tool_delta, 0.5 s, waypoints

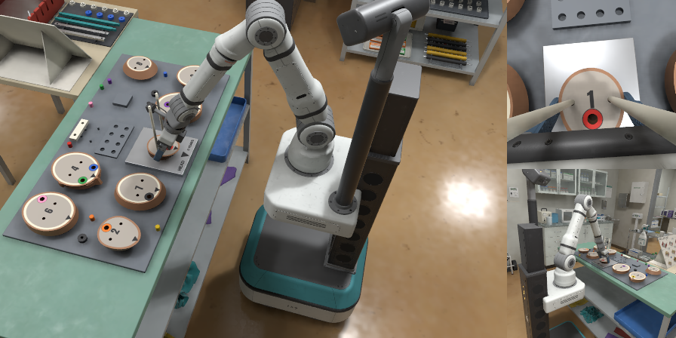R -263 1243 1045, -39 92 10, 25 0 97, 93. Base. Camera 1293, 2 79 61, 100 -3 0

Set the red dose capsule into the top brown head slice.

R500500499500500500511 B500500500
